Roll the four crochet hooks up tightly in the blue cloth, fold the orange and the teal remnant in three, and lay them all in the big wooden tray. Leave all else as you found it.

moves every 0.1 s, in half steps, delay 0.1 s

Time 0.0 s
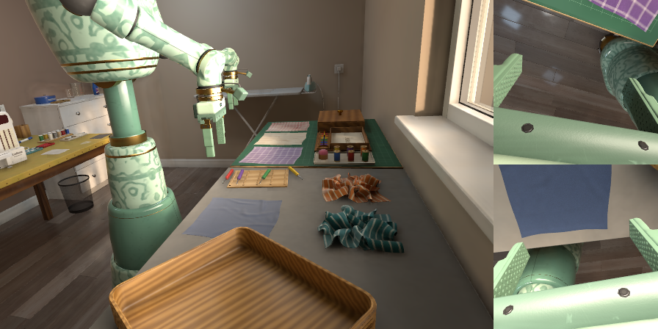C519 R471556455500600500483500402110e419462421 L481555631501600500482500402110e411483615

hold
B501496498
B504485493
B509471487
B512459481
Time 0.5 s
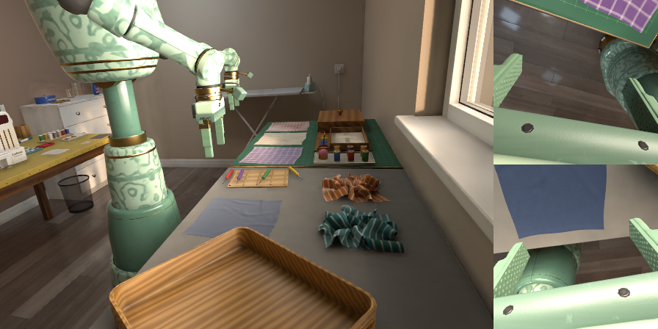C519 R470555451500600500481500402110e418462418 L482556626501600500481500402110e412483612

R501504487 B514450477
L500496493 B515447476
B514449477
B512456480
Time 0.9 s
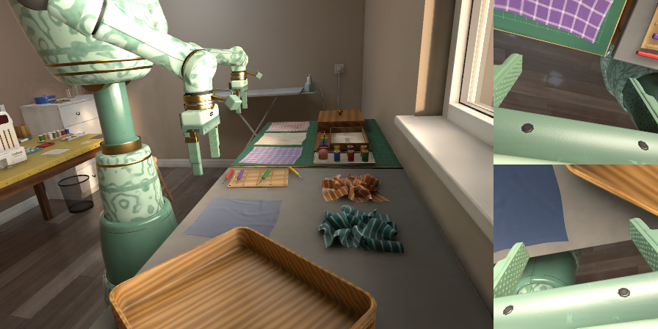C519 R466556421500600501475501403110e413462395 L491555596501600500474501403110e419483590

B509466484
B506479490
hold
hold
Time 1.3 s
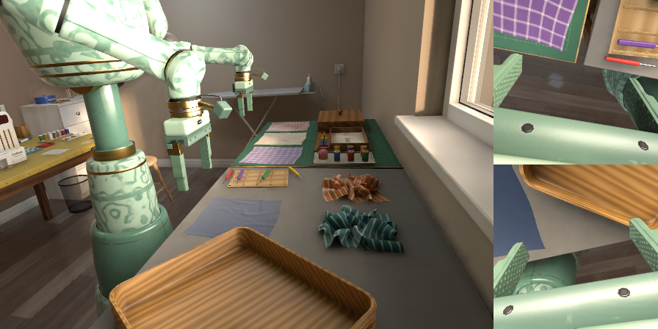C519 R463556404500600501471501404110e408462379 L494555578501600501470501405110e424483572

hold
hold
hold
hold
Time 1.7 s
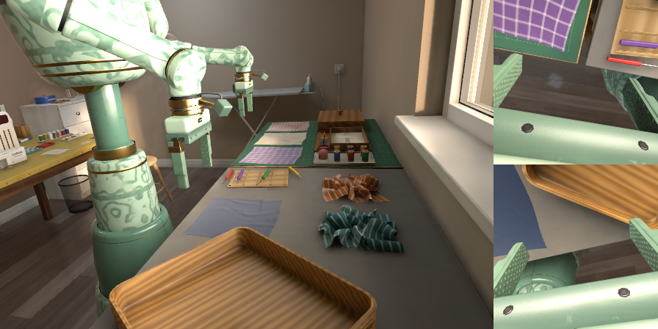C519 R463555406500600500471500404110e408462379 L494555580501600500470500405110e424483572

hold
hold
hold
hold
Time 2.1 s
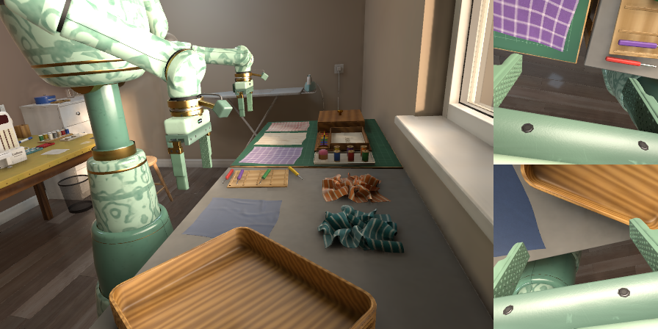C519 R463556406500600500471500404110e408462379 L495555579501600500470500405110e424483572

hold
Re500504496 Le498508501
R500498500 L500498500
Re497508492 Le497514502
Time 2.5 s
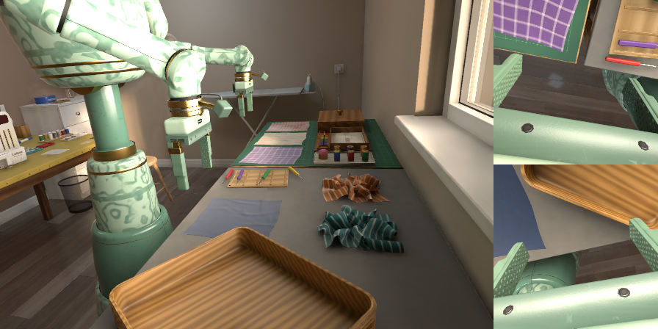C519 R463556406500600501471500404110e408462378 L494555579501600500470501405110e424484572

Re497510492 Le497516502
Re498512489 Le496520500
Re498510489 Le496520500
Re498512489 Le497524502
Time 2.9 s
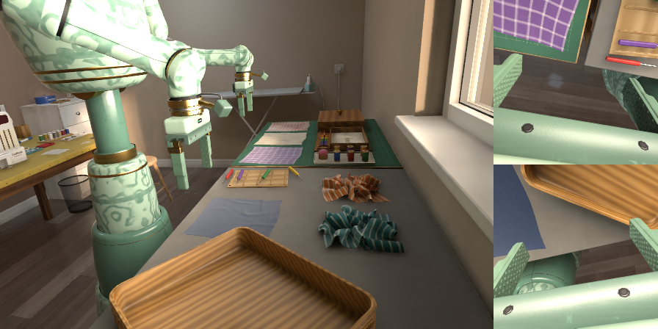C519 R463556406500600501471500404110e407464377 L494555579501600500470500405110e423487573

R500498500e497514488 Le497526502
Re499516487 Le498528501
Re499516487 L500498500e498530501
Re498518485 Le498532501
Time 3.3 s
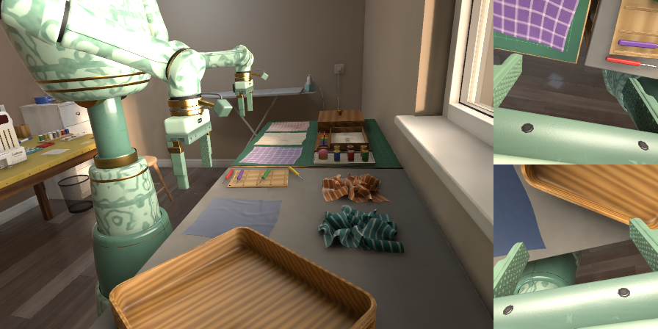C519 R463555406500600500471500404110e406467374 L494555579501600500470500405110e422493573

Re498520485 Le498536501
Re498520485 Le500538500
Re499522487 Le501538502
Re500522486 Le503538501
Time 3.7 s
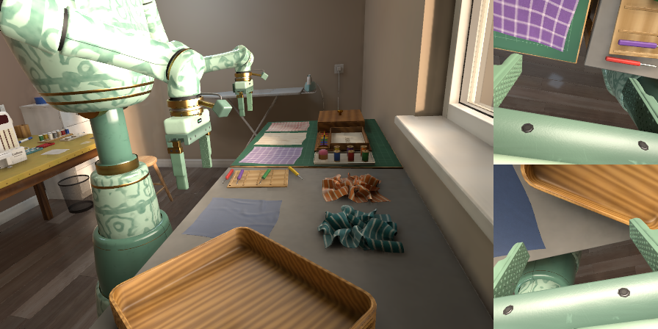C519 R463555406500600500471500404110e406471371 L494555579501600500470500405110e421500573

R500498500e500522486 Le504540500
Re500522486 Le506540498
Re501522487 Le507540500
Re501522487 Le508540502
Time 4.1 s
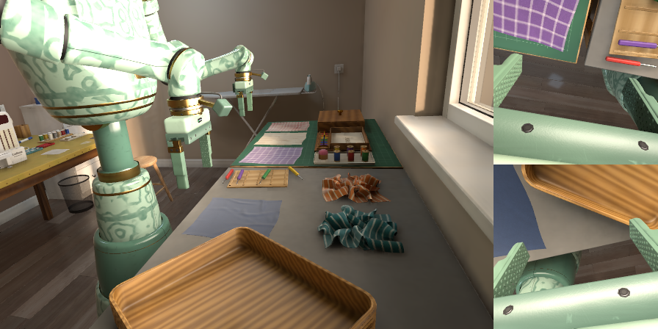C519 R463555406500600500471500404110e406476368 L494555579501600500470500405110e422509573

Re501524487 L501498502e510540501
Re501524487 Le513540501
Re502522489 Le511540502
R499500503e502522489 Le511538507
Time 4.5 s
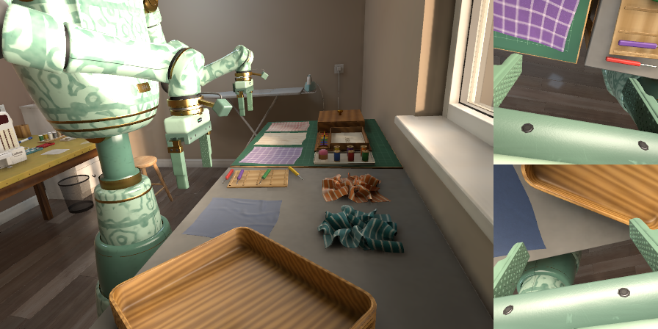C519 R463555406500600500471500404110e406481365 L494554579501600500470500405110e424518574

Re502522489 Le511534514
Re502522489 L501500502e510528524
Re504522491 Le507520538
Re504520491 L501500502500500500500e505514549
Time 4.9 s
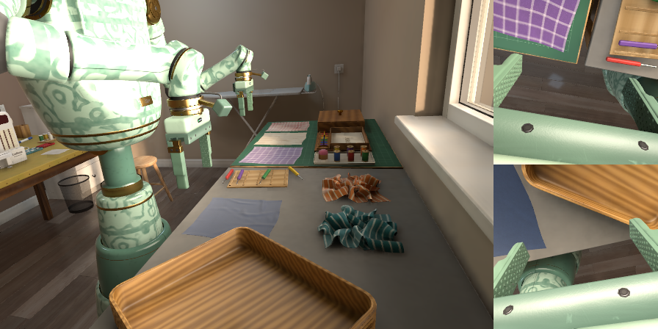C519 R463555406500600500471500404110e406486362 L494554579501600500470500405110e426525576

Re504520491 L500500500e505508556
Re504522491 Le506504558
R500500500e505522490 Le507500557
Re505522490 L500500500e510500553
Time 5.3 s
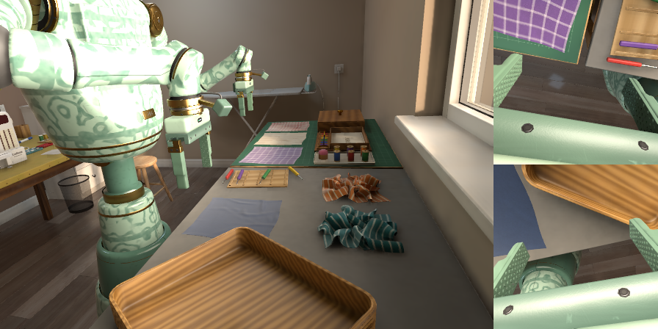C519 R463555406500600500471500404110e407490360 L495555579501600501470501405110e427527588

Re505522490 Le509498549
Re506522491 Le511498543
Re506520491 Le510498539
Re506520491 Le510500534
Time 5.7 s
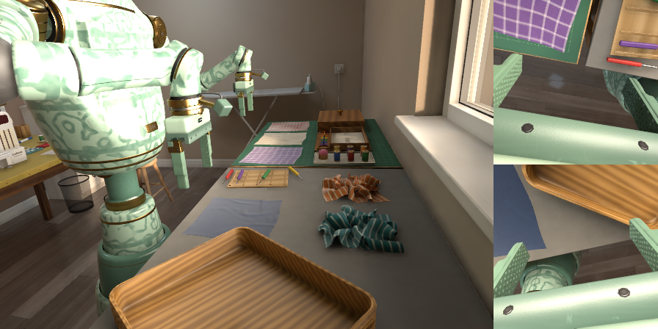C519 R463555406500600500471500404110e408495358 L494555579501600500470501405110e429527598

Re506520491 Le510500531
Re507520493 Le511500529
Re507520493 Le510500527
Re507518493 Le509500522
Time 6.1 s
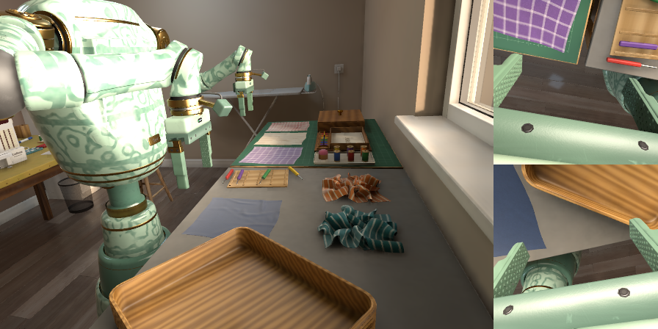C519 R463555406500600500471500404110e409499356 L494555579501600500470500405110e432527605

R500500500e506514494 Le508500516
Re507512496 Le506500513
R500502500e505510497 Le505502511
Re504510495 L500502500e504502510
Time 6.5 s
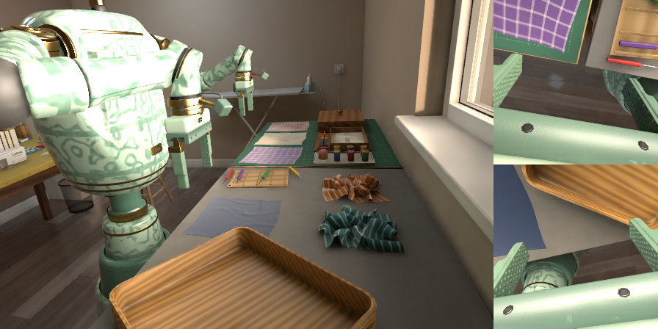C519 R463555406500600500471500404110e411503355 L494555579501600500470500405110e434527609

Re503508498 Le504502507
Re503508498 Le503502505
hold
R498502501e502504499 Le502502503
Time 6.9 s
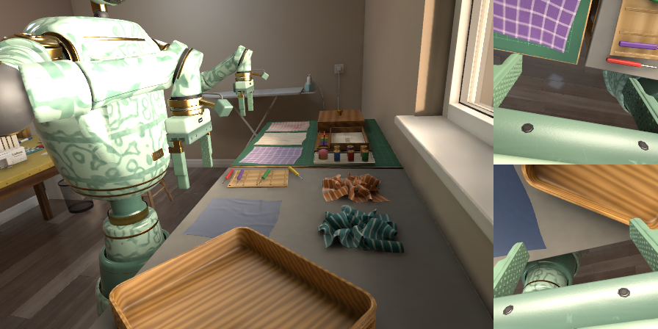C519 R463555406500600500471500404110e412504354 L494555579501600500470500405110e435527611

Re501504497
hold
hold
hold
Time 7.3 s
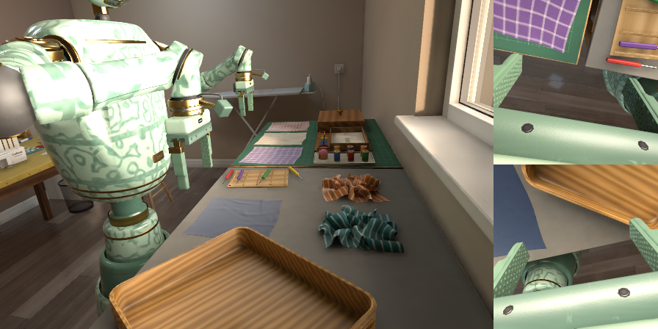C519 R463556406500600500471500404110e412505354 L495555579501600500470500405110e435527611

hold
hold
R502502503500494500497 L497504495500506500497
R504506507500488500492 L495508489500512500492e497504499
R509510511500480500500 L494514483500520500500e497502499
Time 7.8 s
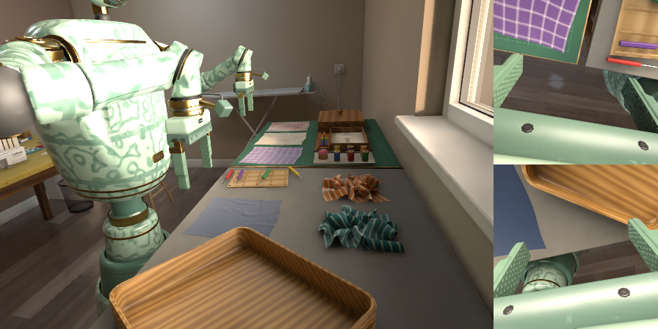C519 R463556406500600500473500404107e412505354 L494555579501600500468500405107e435527611

R513512513500472500495 L491518478500526500495e497502499
R513514513500468500500 L490520476500528500500e497504499
R511516514500470500495 L491520475500528500495e499504498
R513514513500470500500 L491520475500528500500e500502500
